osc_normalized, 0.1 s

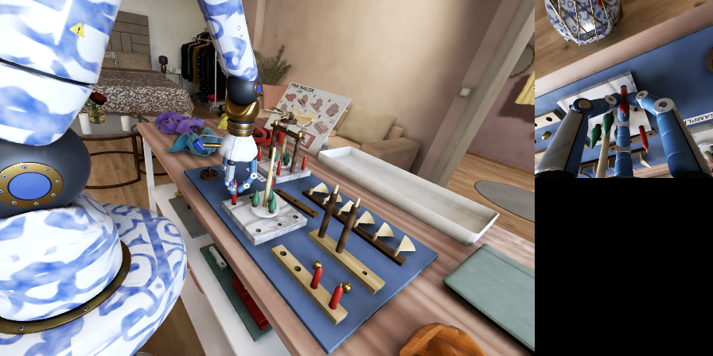R 396 145 84, 1 2 -100, 76 65 2, 7, tips 0 -11 146, 11 6 146, -10 5 146. Base. Camera 129 -324 408, 54 70 -47, 82 -55 14

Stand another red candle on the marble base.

[-0.005, -0.003, -0.018, 0.000, 0.000, 0.000, 1.00, 0.000, 0.000, 0.000, 0.000, 0.000, 0.000, 0.000, 0.000, 0.000, 0.000, 0.000, 0.000]
